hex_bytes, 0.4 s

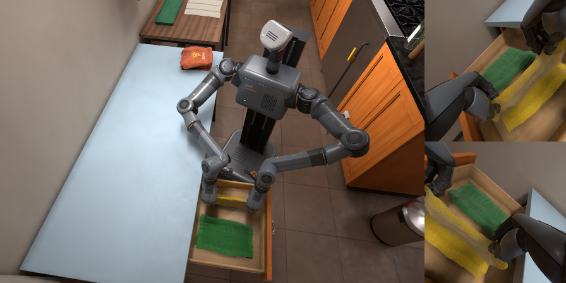R 23 1069 361, 2 98 18, -12 18 -98, 1, tips 20 41 122, 25 59 125, 6 57 124, -13 52 121. L 205 1066 335, 3 98 17, 36 -17 92, 2, tips 16 -41 122, 25 -59 124, 6 -60 125, -13 -54 121. Base. Camera 1841, 2 84 54, 100 -2 0

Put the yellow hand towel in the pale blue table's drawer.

8028E289C800800800FFE8008008008008008008008008008008008007C772489C800800800FFF800800800800800800800800800802811800800800800
